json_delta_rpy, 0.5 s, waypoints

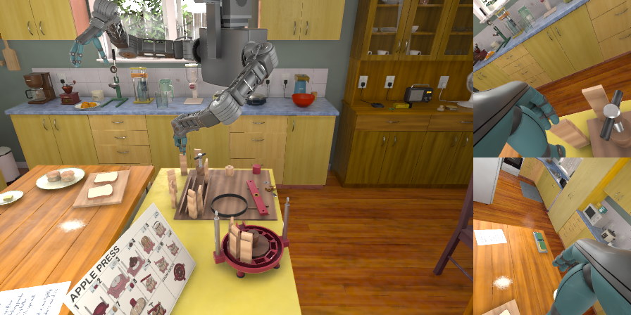R 602 -199 1525, 0 0 -100, 100 0 0, 96, tips 15 -12 123, 21 106 124, 4 106 125, -13 107 122. L 240 -133 1029, 0 1 -100, 46 89 1, 31, tips 15 -24 125, 24 -70 125, 6 -70 126, -10 -40 66. Base. Camera 1124 1054 1692, -67 -60 -44, -67 74 0

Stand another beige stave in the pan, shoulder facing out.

{"right": {"position": {"x": -0.1, "y": 0.4, "z": -0.3}, "rotation": {"roll": 0.1, "pitch": 0.0, "yaw": 0.0}}, "left": {"position": {"x": -14.6, "y": -33.3, "z": -12.9}, "rotation": {"roll": 0.0, "pitch": 0.2, "yaw": -6.7}, "grip": 0.33, "thumb": {"thumb_x": 0.1, "thumb_y": 0.5, "thumb_z": 0.0}, "index": {"index_x": 0.0, "index_y": -0.1, "index_z": 0.0}, "middle": {"middle_x": 0.0, "middle_y": -0.1, "middle_z": 0.0}, "ring": {"ring_x": 0.0, "ring_y": 0.1, "ring_z": 0.0}}, "base": {"forward": 0.0, "left": -0.1, "turn_left": 0.0}}
